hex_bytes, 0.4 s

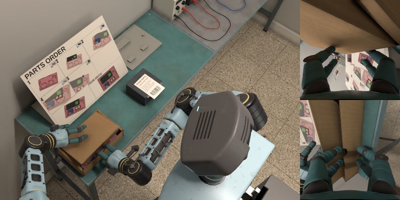R -101 1192 455, -60 62 51, 47 79 -40, 32, tips 19 -25 131, 19 24 132, -19 23 131, -19 -24 131. L -219 1159 537, 50 64 59, -86 45 24, 67, tips 19 42 131, 19 -42 131, -19 -41 131, -19 41 131. Base. Camera 1247, 5 86 51, 100 -6 0

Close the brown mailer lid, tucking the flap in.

8047FF785800800800B6680181780A8008008008008008008008137F28467E67FF8047F99D46DA8008008008008157FE800800800800800800800800800
